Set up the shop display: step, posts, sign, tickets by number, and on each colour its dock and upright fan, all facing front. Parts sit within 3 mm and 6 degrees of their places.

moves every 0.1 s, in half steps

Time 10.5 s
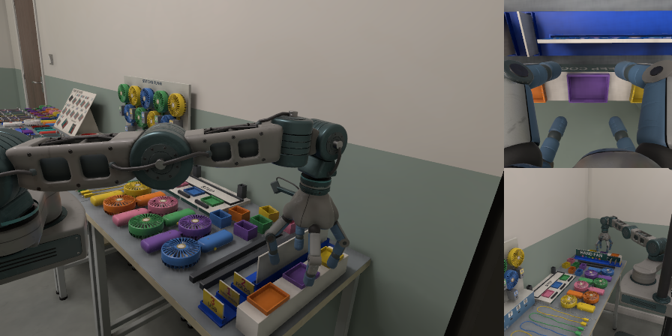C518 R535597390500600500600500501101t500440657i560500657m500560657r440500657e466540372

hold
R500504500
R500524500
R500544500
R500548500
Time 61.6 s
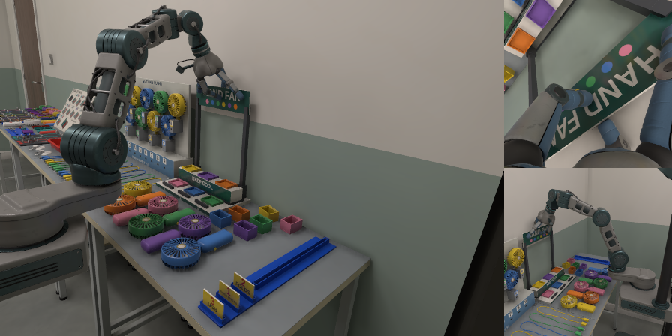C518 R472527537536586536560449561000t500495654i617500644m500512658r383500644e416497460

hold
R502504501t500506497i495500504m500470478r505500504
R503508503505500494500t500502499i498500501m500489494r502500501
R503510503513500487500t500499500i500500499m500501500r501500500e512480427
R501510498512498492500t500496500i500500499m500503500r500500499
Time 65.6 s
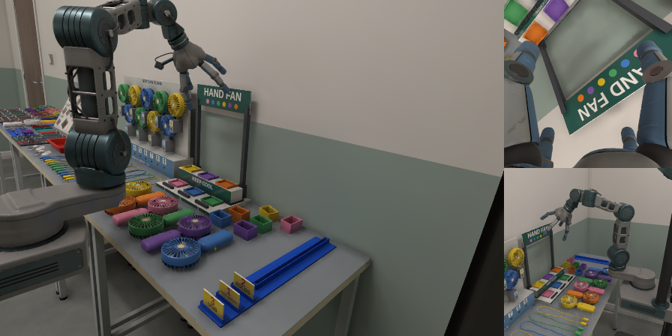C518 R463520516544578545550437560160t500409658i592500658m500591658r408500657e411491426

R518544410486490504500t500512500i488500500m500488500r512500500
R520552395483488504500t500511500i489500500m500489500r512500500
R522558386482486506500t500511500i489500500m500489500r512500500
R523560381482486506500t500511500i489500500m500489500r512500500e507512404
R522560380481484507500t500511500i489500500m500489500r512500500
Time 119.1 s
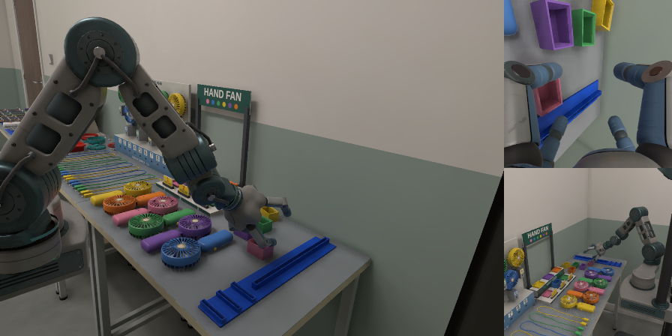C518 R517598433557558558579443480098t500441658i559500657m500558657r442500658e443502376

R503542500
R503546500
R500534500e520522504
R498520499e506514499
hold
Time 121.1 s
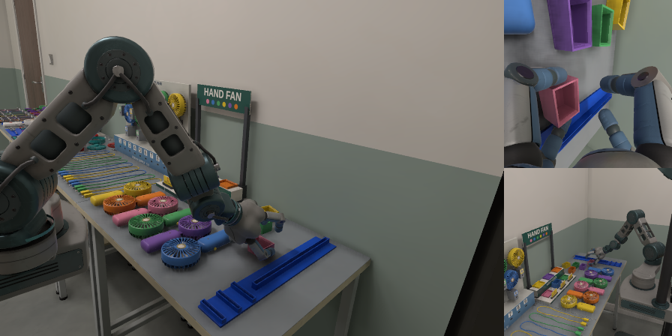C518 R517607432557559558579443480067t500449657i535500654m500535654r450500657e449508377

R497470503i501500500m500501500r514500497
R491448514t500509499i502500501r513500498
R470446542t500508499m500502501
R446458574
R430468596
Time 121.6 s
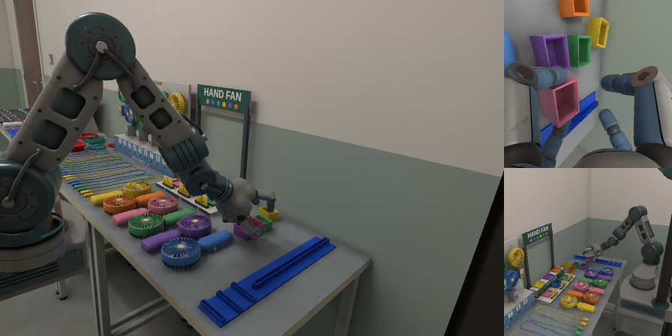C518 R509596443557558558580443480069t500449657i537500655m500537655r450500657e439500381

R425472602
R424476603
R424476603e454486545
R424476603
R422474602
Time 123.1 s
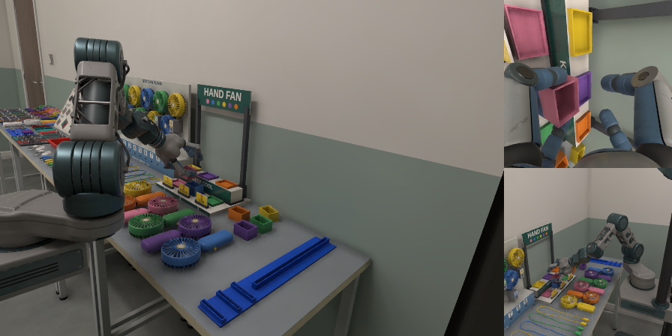C518 R448589526557559558580443480069t500449657i537500655m500537655r450500657e413505435

R430518593
R441526576
R464536546
R485540518
R497526503
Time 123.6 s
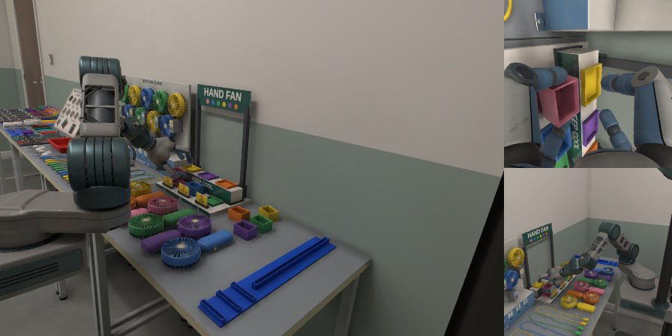C518 R437597540557559558579443480069t500449657i537500655m500537655r450500657e405515451

hold
R501500498
R501500498
hold
hold
R502510501497500503500
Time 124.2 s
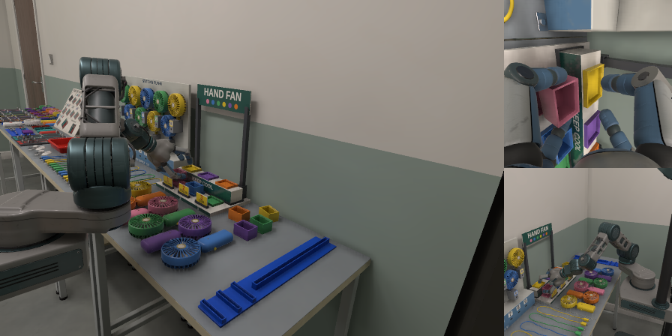C518 R437598540556559558580443480069t500449657i537500655m500537655r450500657e405515451

R503520503495500503500
R502522501
R500518500499500502500
R500514500
R502514501
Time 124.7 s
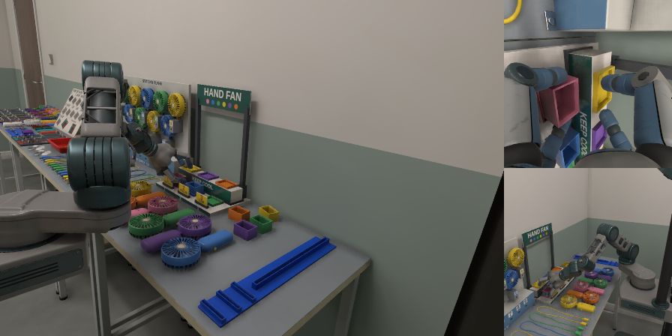C518 R438603540555561557581444481069t500449657i537500655m500537655r450500657e406517454

R502510501
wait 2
Rt500506499i501500500r509500498
Rt500502500r503500500
Rt500499500m500501500r499500500
Rt500497500i503500500m500503500r497500500
Rt500495500i505500500m500506500r495500500
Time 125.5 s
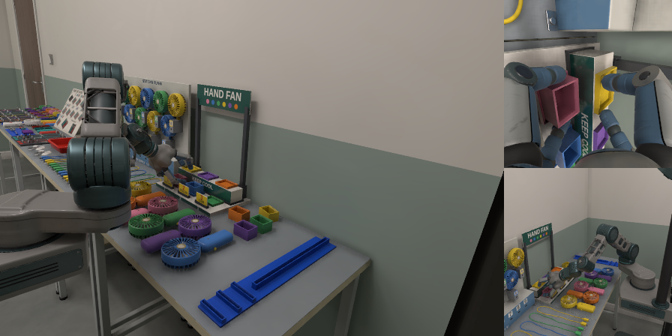C518 R438604541555561557581444482073t500447657i539500655m500539655r447500657e406518454

Rt500490500i517500502m500518502r490500500
Rt500490500i517500502m500517502r491500500
Rt500498500i514500501m500513501r497500500
Rt500503500m500507500
Ri504500500m500503500r502500500
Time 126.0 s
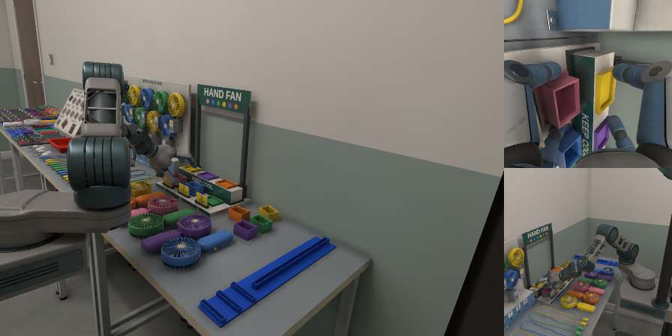C518 R438604541555561557581444482097t500441657i557500657m500557657r440500657e406518454

R500494500
R500470500
R505444494
R527444468499500502500
R551460439495500503500e538460430
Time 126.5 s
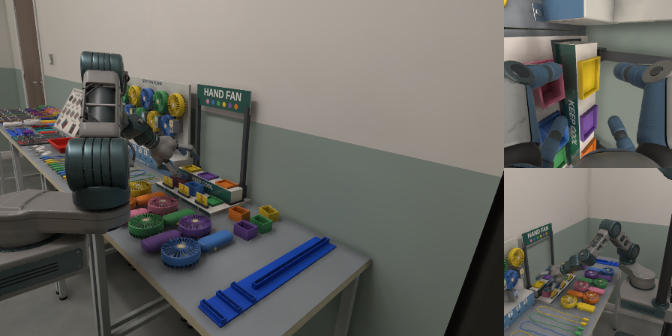C518 R441594536555562556581444482097t500441657i558500657m500558657r441500657e408512449

R573480415493498505500
R582492402495498506500
R585500399495498506500
R587500398495500506500
R587498398493500505500
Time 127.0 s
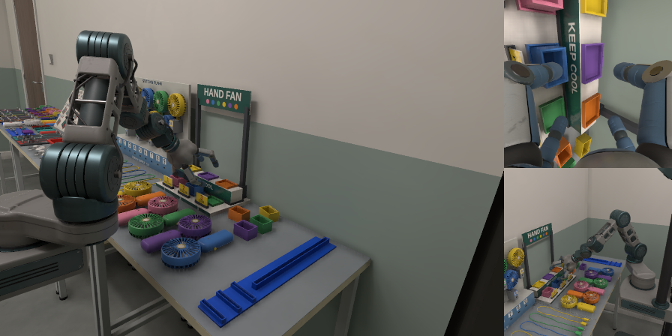C518 R463592510551567554584447486097t500441657i558500657m500558657r441500657e421502426

R587498398493498505500
R585500399495498506500
R585500399495498506500
R586500400495498506500
R587500398495498506500
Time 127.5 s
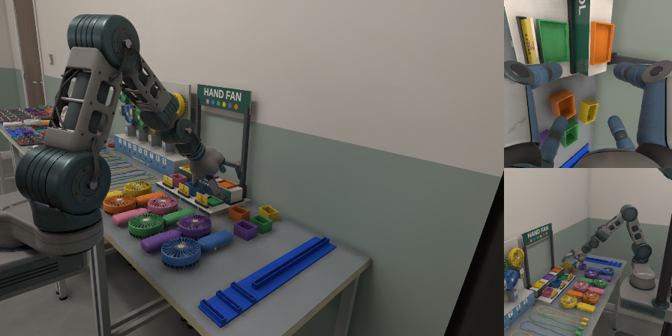C518 R486592483547572552586451490097t500442657i558500657m500558657r441500657e430496406

R587498398493500505500
R585498399493500505500
R578504406495498506500e524510447
R569510417496498505500
R546524445
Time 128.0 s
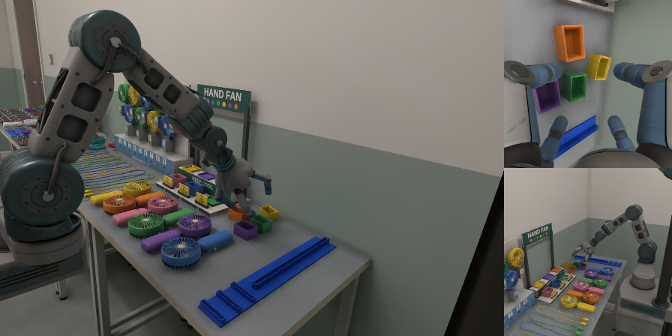C518 R506594458543576549588454493097t500442657i558500657m500558657r441500657e436497391

R522538477499500502500
R507530495
hold
hold
hold
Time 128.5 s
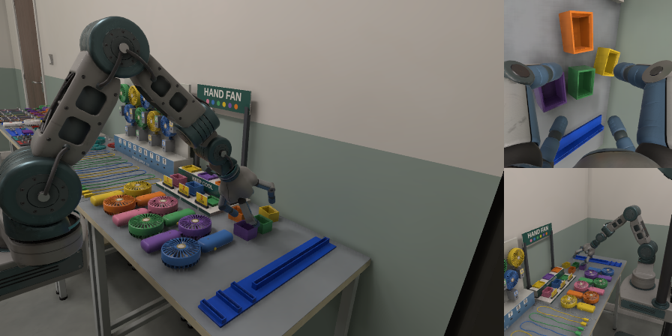C518 R508599457543576548589454494097t500442657i558500657m500558657r441500657e440499392

R500522500
R500542500
R500546500
R500534500
R498518499
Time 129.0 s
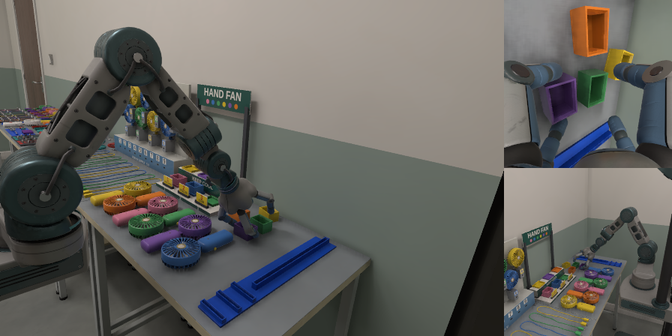C518 R508607457543576548589454493097t500442657i558500657m500558657r441500657e444502395

hold
hold
R500500500
Rt500506500i494500500m500494500r506500500
Rt500501500i498500500m500498500r502500500
Rt500505500i492500500m500492500r508500500
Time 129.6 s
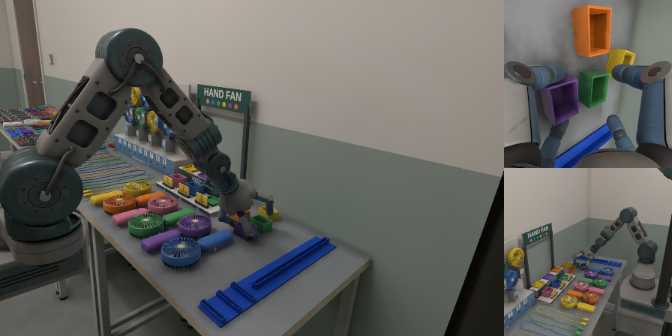C518 R508608457543576548589454493091t500444657i555500657m500555657r444500657e444503395

Rt500505500i495500500m500495500r505500500
Ri495500500m500495500r505500500
Rt500499500i495500500m500496500r499500500
Rt500502500r505500500
Rt500507499i491500499m500491499r511500499
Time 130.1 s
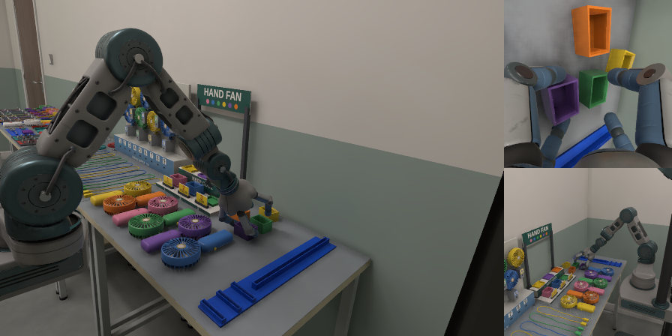C518 R508608457543576548589454493081t500448658i548500657m500548657r448500658e444503395

Rt500512498i487500497m500486497r517500497
Ri488500497m500487497r516500497
Rm500492498
Rm500497499
R499494502i500500501m500501500r515500497
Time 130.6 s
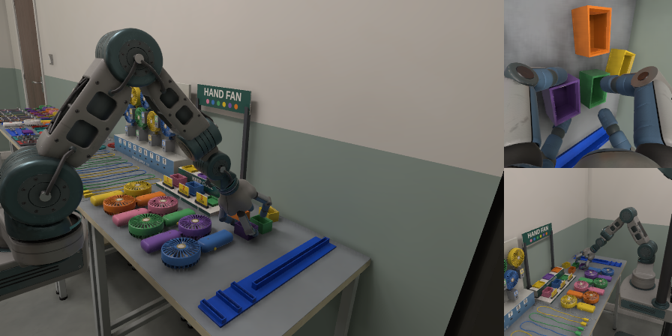C518 R508608457543576548589454493066t500450657i535500654m500534654r450500658e444503395

R497470503t500508499i502500501m500502501r513500497
R492446509t500507499i504500501m500503501r512500498
R469434534t500506499m500503501r511500498
R444434560m500503501
R427438577500502500500t500508499i499500500m500501500r512500498
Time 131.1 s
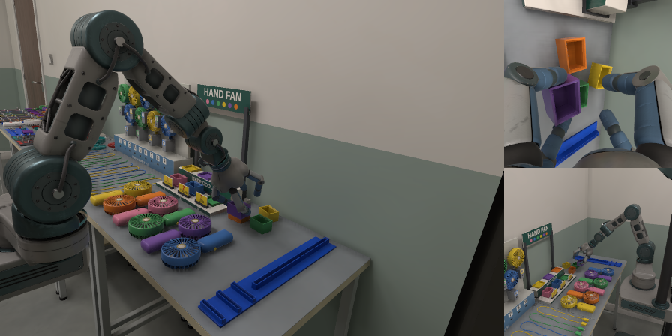C518 R499593466543576548589454493070t500449657i539500655m500538656r450500657e436497394

R422442584t500509498i497500499m500497499r515500497
R423446589500502500500t500510498
R427450593497502500500m500497499
R435460602498502499500
R445470613500502500500e496512570
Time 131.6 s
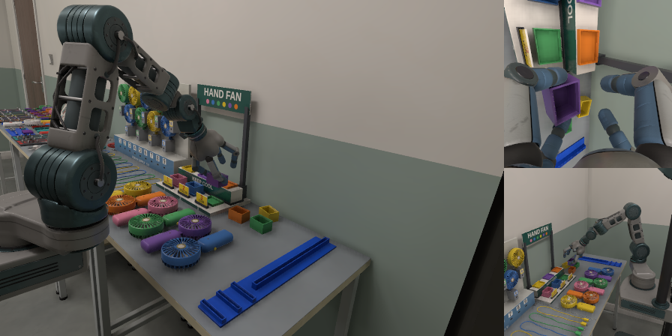C518 R480580491544577547589454492066t500450657i536500654m500535654r450500657e428493402

R455484619500502500500t500508499m500501500r514500497e501520587
R463492623500502500500i501500500e502526598
R470498626500502500500e502526606
R471502625e498532608
R475510614501502498500e493534599
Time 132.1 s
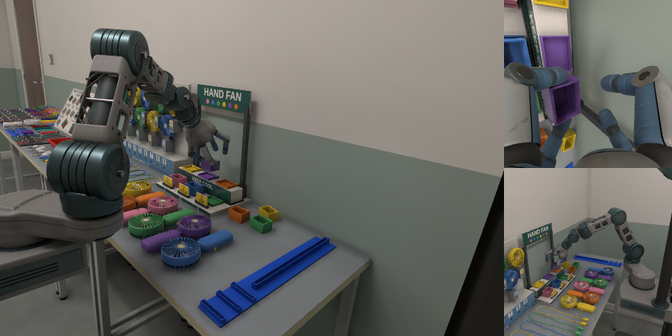C518 R471579524544577546589455490067t500449657i537500654m500536655r450500657e428500427

R479520594t500509499i499500500m500499500r515500497e494534589
R488532558e496522561
R496538523e500518531
R500526503
R503508497
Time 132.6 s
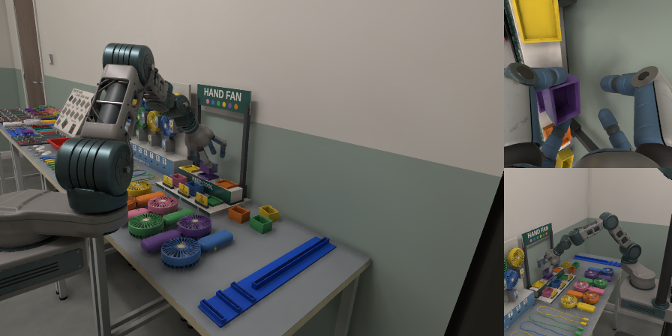C518 R469586534545577546588454490067t500449657i536500654m500535654r450500657e427506442

Rt500508499i501500501m500501501r513500498
hold
R501500498i502500501m500502501r512500498
Rt500507499i502500500m500502500
Ri503500500m500503500r511500498
Rt500506499r510500498
Rt500508498i498500499m500499499r514500497
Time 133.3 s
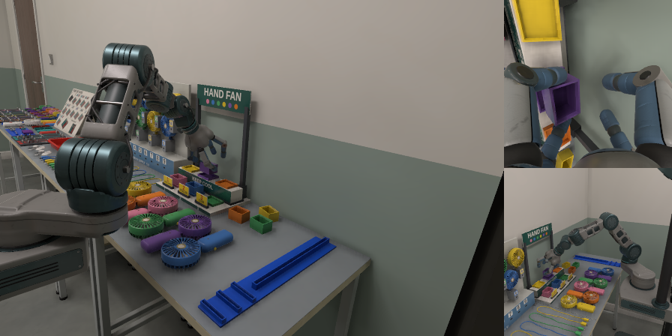C518 R469586534545577546588454490070t500449657i539500655m500538655r450500657e427506442

Rt500509498i496500499m500496499r515500497
hold
Rt500509499
R498506499r515500497
R498514499
R498520499
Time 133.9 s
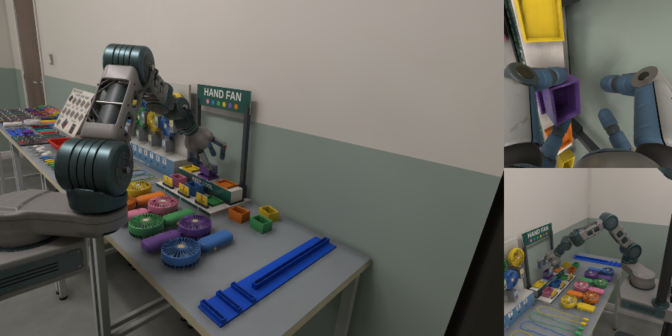C518 R469588534545577546588454490066t500450657i536500654m500535654r450500657e427507442

R500518500
R500516500t500508499i501500500m500501500r514500497
R500514500i502500501
R500512500498500499500m500502501r513499498
Ri500500501m500501500r514499497
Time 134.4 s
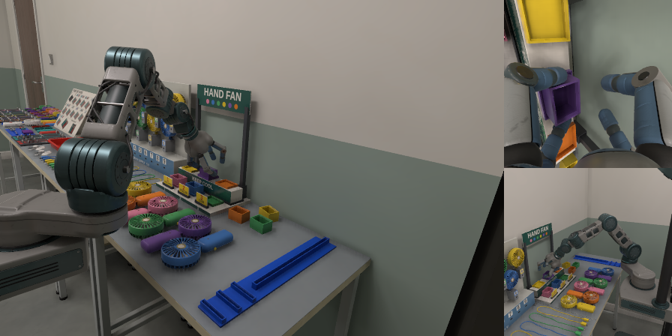C518 R469592534545577546588454490068t500450657i537500655m500536655r450500657e427508443

Ri499500500
hold
Ri501500500r513499497
Rt500504499r506500499
Rt500499500i501500500r500500501
Rt500498500i502500500m500502500r498500500
Rt500496500i504500500m500505500r496500500
Rt500490500i517500501m500517501r490500499
Rt500489500i518500501m500518502r490500499
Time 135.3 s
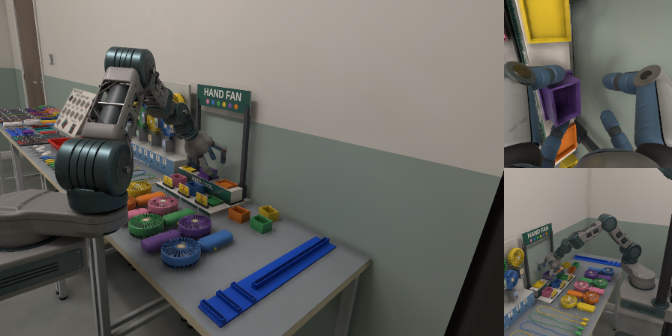C518 R469592534545577545588454490080t500444657i543500656m500542655r445500657e427508444

Rt500495500i515500501m500515502r496500500
Rt500502500i508500501
R500488500m500504501r502500501
R500468500
R500458500r501500500
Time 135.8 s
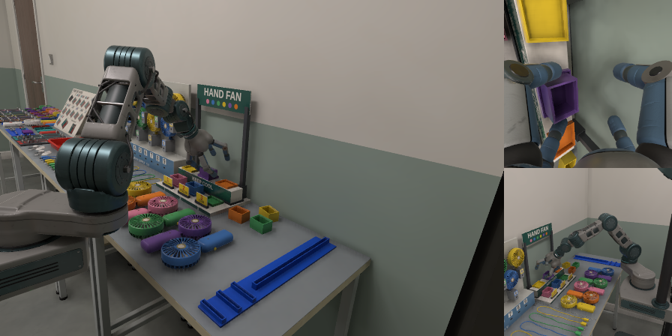C518 R469589534545577545588454490098t500441657i558500657m500558657r441500658e427507443

R502460501m500501500
R502474501
R500488500
hold
hold
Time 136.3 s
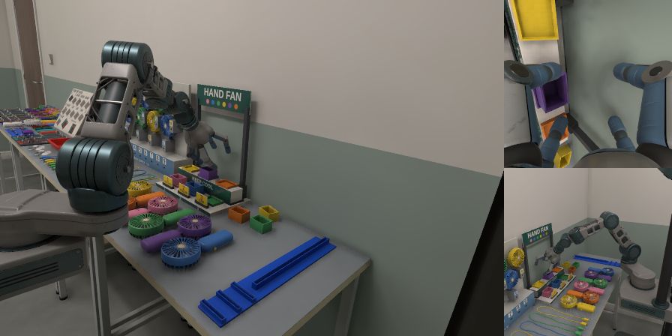C518 R469583534545577545588454490098t500441657i558500657m500558657r442500657e427505441

R505492473492494501500t500506500i494500500m500494500r506500500
R510482441483484502500t500512500i488500500m500488500r512500500
R518472410475476502500t500512500i488500500m500488500r512500500
R522472393468468504500t500511500i489500500m500489500r511500500
R529478384464462506500t500503500i495500499m500495499r505500499
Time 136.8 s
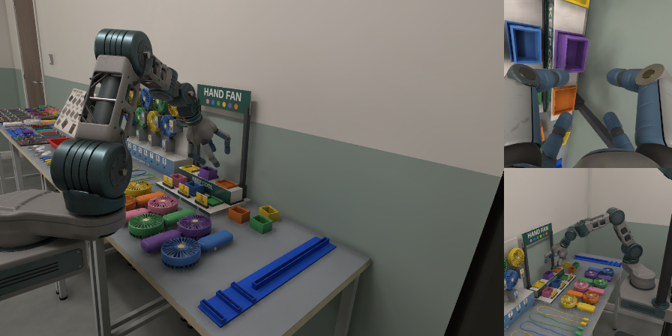C518 R472579517538584539588455512073t500454657i546500657m500546657r454500658e430499428

R538488380462460508500t500503500i496500500m500496500r504500500
R554512389461458509500t500503499i496500499m500496499r505500499
R566538402463454510500t500507499i490500498m500490498r510500498
R576564418467456514500t500501500i498500500m500498500r502500500
R578576432472458515500t500504500i493500499m500493499r507500499
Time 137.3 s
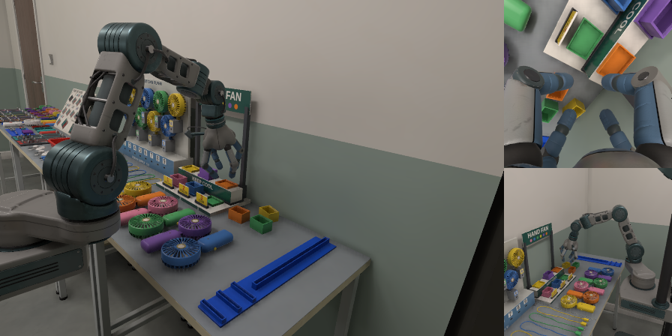C518 R486585489518596520577473558058t500460656i538500656m500538656r462500656e439498418

R572578445476464514500t500498501i504500501m500504501r496500501e568546525
R561576455481470510500t500498501
R538566470489480507500m500505501
R517552489i503500501
R503528500498498499500
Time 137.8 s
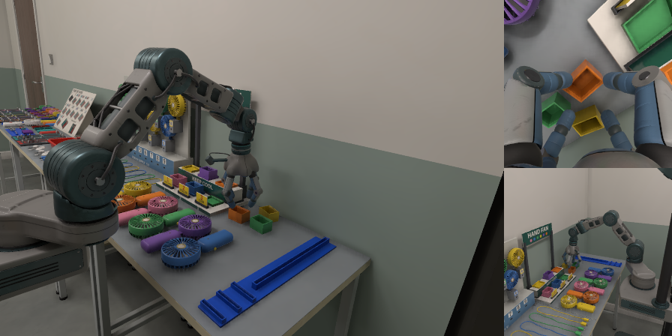C518 R499604479506599509563489577064t500458658i541500657m500541657r459500657e452508423

hold
R500500500500500500500
hold
hold
R499520502
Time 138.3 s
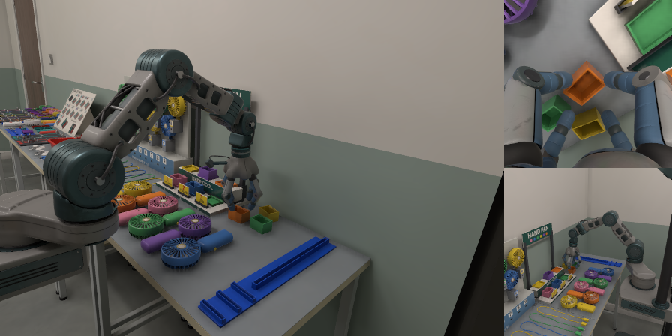C518 R499605479506599508562490577064t500458658i542500657m500541657r459500657e453508424

R499540502
R500544500
R500534500
R500518500
R500506500
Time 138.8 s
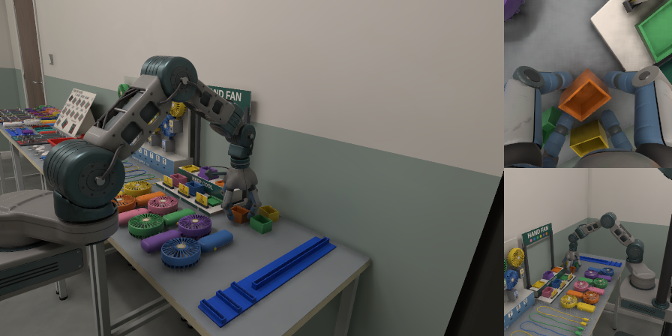C518 R499614479506599508562490577064t500458658i542500657m500541657r459500657e455512426

hold
hold
R500500500t500505500i495500500m500496500r504500500
hold
Rt500505500i495500500m500496500r504500500
Rt500505500i495500500m500496500r504500500
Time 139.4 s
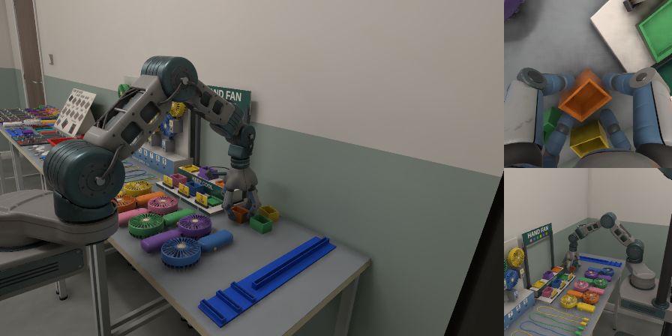C518 R499614479507599508563490577056t500463658i538500657m500538657r462500657e455512426

Rt500505500i495500500m500496500r504500500
Rt500501500i500500499m500496501r499500501
Ri500500499m500496500r499500500
Rt500499499m500495500
Rm500495500
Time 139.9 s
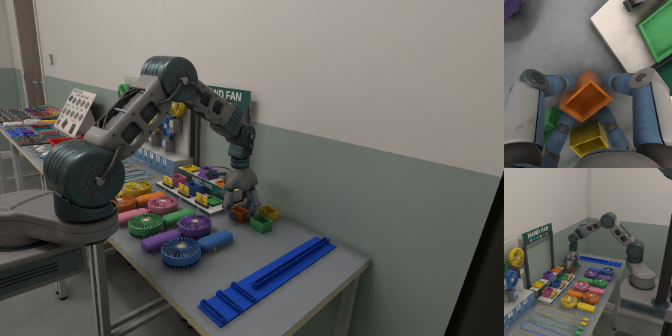C518 R499614479507599508562490577048t500465658i537500657m500532657r462500658e455512426

Rm500495500
Ri501500500m500495500
Rm500495500
Rt500499500m500495500
Rm500495500
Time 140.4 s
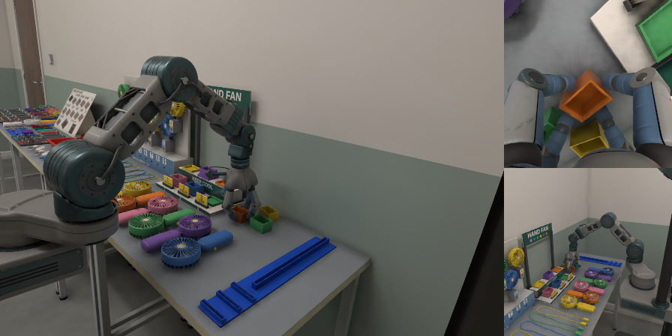C518 R499614479507599508563489577041t500464657i538500657m500525657r462500658e455512426

Rm500495500
Ri499500500m500499499r502500499
Rt500506498i490500497m500491496r510500497
Rt500512496i482500494m500484491r519500494
Rt500515495i478500492m500479489r523500492
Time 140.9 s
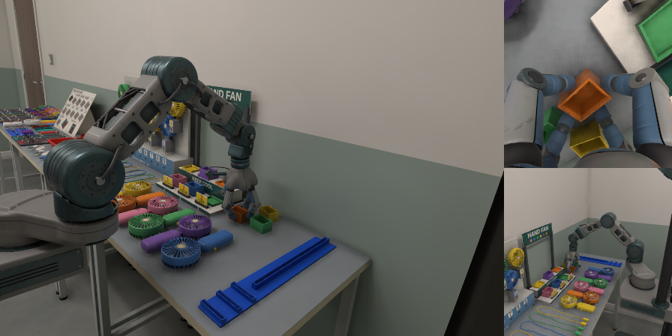C518 R499614479506599508563490577037t500465657i536500657m500521657r464500657e455512426

hold
hold
hold
R497484500
R494456501
R471436504500502500500
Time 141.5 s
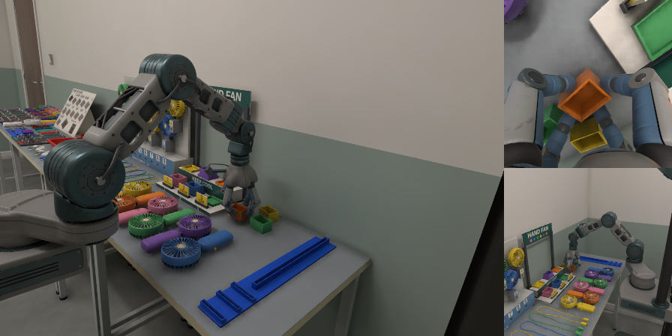C518 R498610479507599508562489577036t500465656i535500657m500521656r464500657e453510425

R434432510500504500500
R415434533500506500500
R425432565500508500500
R443434590499508502500
R457436605497508500500e483510561
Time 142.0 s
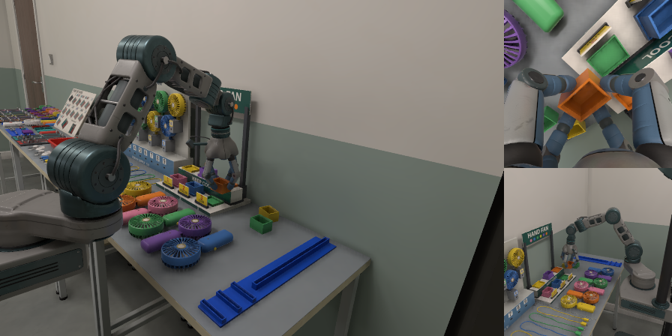C518 R481591491507599508567489574036t500465656i535500657m500521656r464500657e443502427

R485452602500508500500
R524484590500504500500
R543516564
R529538534
R509536511
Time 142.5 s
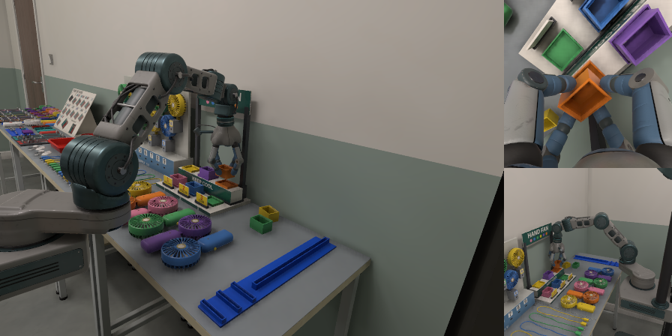C518 R484589511507600507569490571036t500465656i535500657m500521656r464500657e446510444

hold
hold
hold
hold
Rt500514495i479499492m500481491r521499492
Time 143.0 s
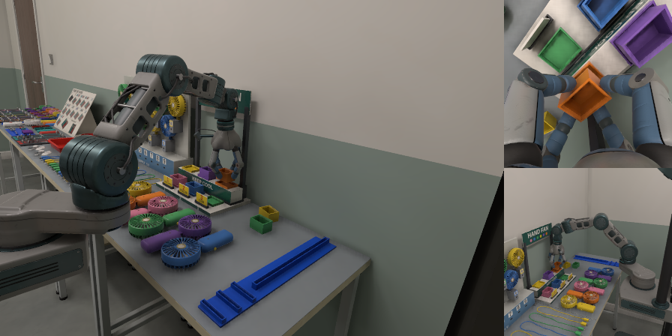C518 R484592511508599508569489571036t500465656i535500657m500521656r464500657e446510444

R503506503
R506516505497500503500
R508520506
R506520505i479499492m500481490r522499492
R500516503502500501500i479499492r522499492
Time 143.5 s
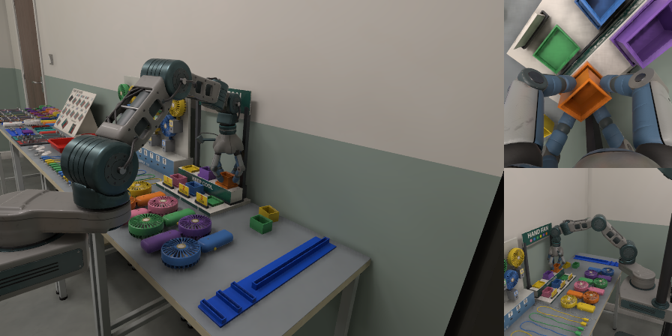C518 R485596512506600506569491571036t500465656i535500657m500521657r464500657e448513447

R502516501i479499492r522499492
R502512501i479499492r522499492
R500506500i479499492r522499492
Ri479499492r521499492
Ri479499492r521499492
Ri479499492r522499492
Rt500507498i489499497m500490496r511499497
R500502500499500502500t500499500i501500500m500499500r500500499
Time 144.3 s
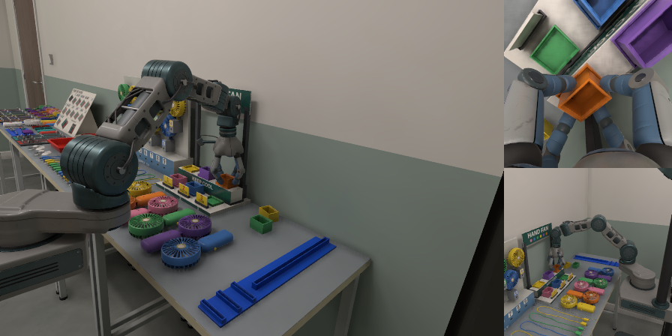C518 R486597513506600507569491571036t500465656i536500657m500521657r464500657e448513447

Rt500498500i502500500m500502500r498500500
Rt500496500i504500500m500504500r496500500
Rt500492500i508500500m500515500r492500500
Rt500492500i508500500m500522499r492500500
Rt500497500i503500500m500517500r497500500
